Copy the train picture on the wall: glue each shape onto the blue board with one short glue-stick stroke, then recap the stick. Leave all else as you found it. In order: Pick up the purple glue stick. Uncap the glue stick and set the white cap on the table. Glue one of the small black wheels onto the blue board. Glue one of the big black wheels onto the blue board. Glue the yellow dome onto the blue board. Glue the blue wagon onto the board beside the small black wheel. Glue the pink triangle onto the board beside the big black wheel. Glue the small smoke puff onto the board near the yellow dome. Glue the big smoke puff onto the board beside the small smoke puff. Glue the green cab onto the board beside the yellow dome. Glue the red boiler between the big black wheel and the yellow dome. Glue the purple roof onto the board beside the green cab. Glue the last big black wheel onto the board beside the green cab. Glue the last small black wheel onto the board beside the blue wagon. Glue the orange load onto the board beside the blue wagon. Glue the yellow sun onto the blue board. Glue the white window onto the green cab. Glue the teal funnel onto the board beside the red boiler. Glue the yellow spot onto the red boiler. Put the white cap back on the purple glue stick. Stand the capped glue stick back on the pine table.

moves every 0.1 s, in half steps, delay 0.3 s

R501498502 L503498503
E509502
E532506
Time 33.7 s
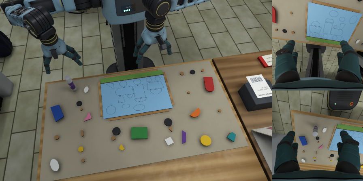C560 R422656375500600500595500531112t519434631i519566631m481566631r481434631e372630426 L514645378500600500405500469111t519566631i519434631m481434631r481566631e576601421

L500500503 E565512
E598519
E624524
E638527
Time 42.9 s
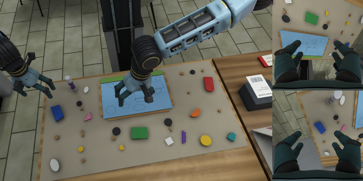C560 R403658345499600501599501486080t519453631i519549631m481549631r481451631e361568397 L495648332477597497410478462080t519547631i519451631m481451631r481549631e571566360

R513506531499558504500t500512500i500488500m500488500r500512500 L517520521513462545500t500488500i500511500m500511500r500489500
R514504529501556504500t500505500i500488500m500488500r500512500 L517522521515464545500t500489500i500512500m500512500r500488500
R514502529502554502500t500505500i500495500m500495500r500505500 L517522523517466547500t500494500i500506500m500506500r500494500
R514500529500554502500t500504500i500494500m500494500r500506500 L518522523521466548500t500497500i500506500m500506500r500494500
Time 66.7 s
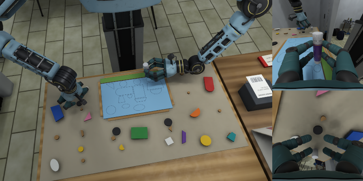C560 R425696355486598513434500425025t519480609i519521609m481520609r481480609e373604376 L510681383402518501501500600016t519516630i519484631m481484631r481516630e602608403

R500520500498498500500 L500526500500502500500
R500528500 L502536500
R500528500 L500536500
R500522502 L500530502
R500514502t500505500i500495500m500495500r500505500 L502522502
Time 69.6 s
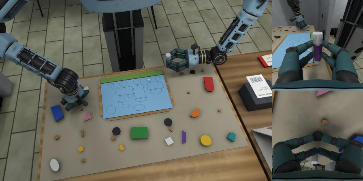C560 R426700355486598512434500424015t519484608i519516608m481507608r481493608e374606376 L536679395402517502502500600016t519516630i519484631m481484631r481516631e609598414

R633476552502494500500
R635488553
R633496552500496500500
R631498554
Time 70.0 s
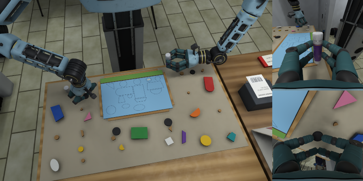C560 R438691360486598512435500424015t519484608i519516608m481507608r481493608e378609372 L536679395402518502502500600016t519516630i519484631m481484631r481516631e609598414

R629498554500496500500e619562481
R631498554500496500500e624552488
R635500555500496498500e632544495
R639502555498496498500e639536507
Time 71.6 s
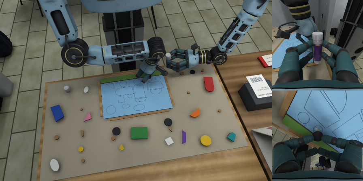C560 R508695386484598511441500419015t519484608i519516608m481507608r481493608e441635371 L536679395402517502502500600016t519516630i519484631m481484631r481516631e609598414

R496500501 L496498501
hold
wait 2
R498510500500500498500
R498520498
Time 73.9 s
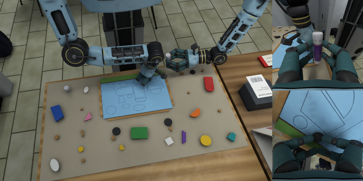C560 R508701386486598511441500419016t519484608i519516608m481507608r481493608e441635373 L536679395402517502502500600016t519516630i519484631m481484631r481516631e609598414

R487462482500492498500t500493501i500507501r500484501e488488474
R476450460498484498500m500513501 L494500501
R457452428498472498500t500498500 L477498494
R443462402500462500500i500501500m500503500r500497500 L451498488
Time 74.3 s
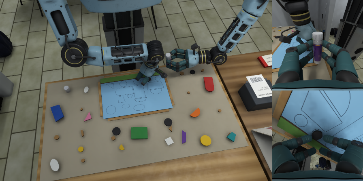C560 R508698386485598511442501419026t519479609i519521608m481515609r481485609e441635372 L536679395402517502502500600016t519516630i519484631m481484631r481516631e609598414

R435478388500456500500i500501501 L415496476
R436488386500456500500 L388496467
R437496390500456500500 L370496463
R439498391500458500500 L364498464
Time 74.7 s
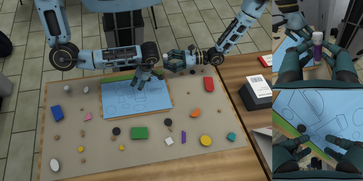C560 R501691372485599508457501410032t519476609i519524609m481524609r481476609e434631364 L531679393402517502502500600016t519516630i519484631m481484631r481516631e609599413

R439500391498458500500e455456462 L366498464498498500500
R437500390498458502500 L370500465
R435500388498456502500 L370504463
R434504384500454502500 L370510463
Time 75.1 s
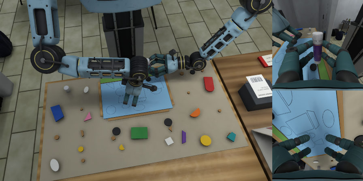C560 R490690352484599504482501402033t519476609i519525610m481525609r481475609e424625356 L508679387401517502502500600016t519516630i519484631m481484631r481516631e604606406

R434514386500456502500 L387512469
R439524393500458502500 L414514478
R451528415500466502500 L451510488
R465528440500474502500
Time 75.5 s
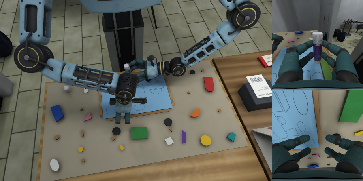C560 R479691332483598499510501400033t519476609i519525610m481525609r481475609e417617351 L486680380401517502502500600016t519516630i519484631m481484631r481516631e594616397

R481518467
hold
R496500497498498500500
hold
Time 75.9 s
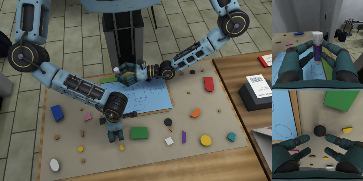C560 R470696317482598497529502404033t519476609i519525610m481525609r481475609e415614349 L477681378401517502502500600016t519516630i519484631m481484631r481516631e586621393

hold
hold
hold
hold
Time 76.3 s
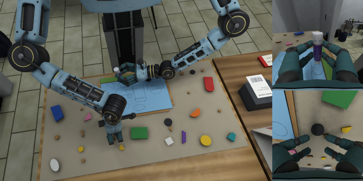C560 R470696316482598496531501405033t519476609i519525610m481525609r481475609e415614349 L477681378402517501502501600016t519516630i519484631m481484631r481516631e586621393

R501500504
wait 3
R502508502498500500500 L502512500
R502518502496498501500 L502526500502500500500
R500526502 L502534502
R500526502 L500534502
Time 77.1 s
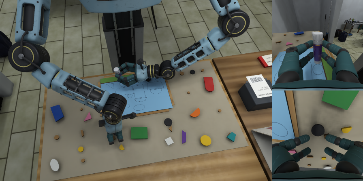C560 R470696316482598496531501405033t519476609i519525610m481525609r481475609e415614349 L477681378402517501502501600016t519516630i519484631m481484631r481516631e586621393

R500522502 L500530502
R500516502t500505500i500496500m500495500r500505500 L500522502
L508512503
Rt500505500i500496500r500505500 L519504505
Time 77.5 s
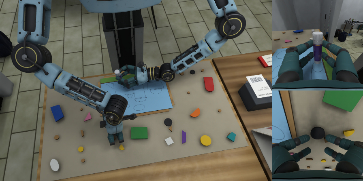C560 R470700316482598494531500405033t519476609i519525610m481525609r481475609e417616350 L478687378401517502502500600016t519516630i519484631m481484631r481516631e584624393

Rt500499500i500500499m500495500r500505500 L527504506
Ri500500499m500495500r500505500 L529502507
Rm500495500r500505500 L521494506
Rm500495500r500505500 L514482502
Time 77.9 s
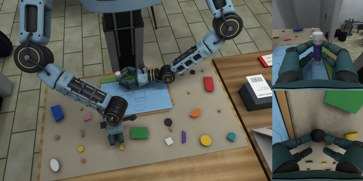C560 R470702316482598494531500405027t519479609i519523610m481521609r481480609e418617350 L479689378401517502502500600016t519516630i519484630m481484631r481516631e583625394

Rm500495500r500505500 L506472503
Rm500495500r500505500 L510468504
Rm500495500r500505500 L541466509
Rm500495500r500505500 L581466515
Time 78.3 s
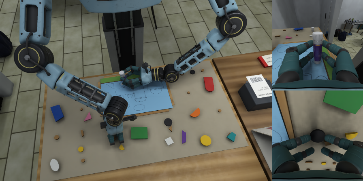C560 R470702316482598494531500405029t519478609i519523609m481515609r481485609e418617350 L483688378401517501501500600016t519516630i519484630m481484631r481516631e586623395

Rm500495500r500505500 L616470519
Rm500495500r500505500 L634478524
Rt500501500i500498499m500499499r500501499 L618484521e550444530
R500498502t500502499i500496499m500498498r500501498 L588490517e533460522
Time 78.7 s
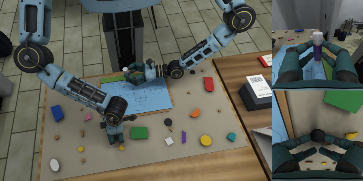C560 R470702316482598494531500405029t519478609i519523609m481510609r481491609e418617350 L489682379402518501501500600016t519516630i519484630m481484631r481516631e593617397

L549494508
Rt500503499i500496499r500502498
R498498502m500498498
R498496502
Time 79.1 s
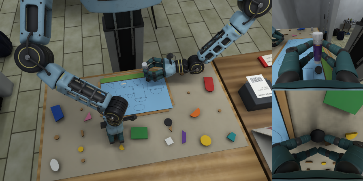C560 R470702316482598494531500405027t519479609i519522608m481507609r481493609e418617350 L510679383402517501501500600016t519516630i519484630m481484631r481516631e603607403

Rr500503499e501492494
R500494502m500498499
R500482502
R499468508
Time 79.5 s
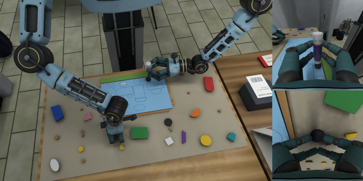C560 R470702316482598494531500405024t519480608i519520608m481507608r481493608e417617350 L513679383401517501501500600016t519516630i519484630m481484631r481516631e603606404

R499452528500498500500
R503446557
R507452592500496500500
R511464619502494500500
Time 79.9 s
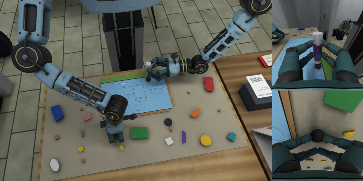C560 R470699316482598494531500405024t519480608i519520609m481507608r481494608e416615349 L513679383401517502502500600016t519516630i519484630m481484631r481516631e603606404

R511480633502494500500
R511490633502494500500e491518517
R512498638502494500500e501522518
R512504640502494500500e511528520
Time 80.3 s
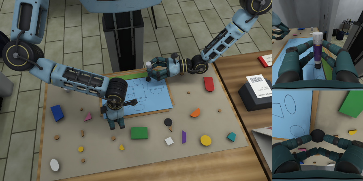C560 R472691330482598493534499406024t519480608i519520609m481507608r481494608e410614350 L513679383401517502502500600016t519516630i519484630m481484631r481516631e603606404

R512512640502494500500e518536525
R511520630e524540528
R509526609502496500500e524536526 Lt500479491i500536476m500537475r500464477
R507526582
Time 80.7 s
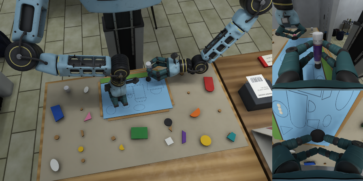C560 R474690353482598492538499407024t519480608i519520609m481507608r481494608e409618354 L513679383401517502502500600016t519516630i519484630m481484631r481516631e603606404

R502518549500498500500
R500510524
hold
hold
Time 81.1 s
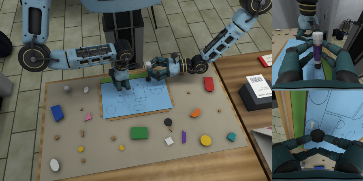C560 R476694373482598492540500408024t519480608i519520609m481507608r481494608e413624358 L513679383401517502502500600016t518516630i519484630m481484630r481516631e603606404

hold
hold
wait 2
R498500500
L496500501
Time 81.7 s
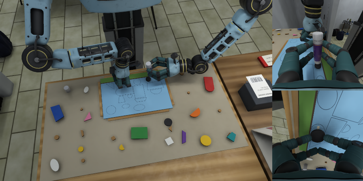C560 R476695376482598492540500408024t519480608i519520609m481507608r481494608e414626359 L513679383401517502502500600016t518516630i519484630m481484630r481516631e603606404

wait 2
L500498502
hold
R498504502
R500512502500498500500
R501520504
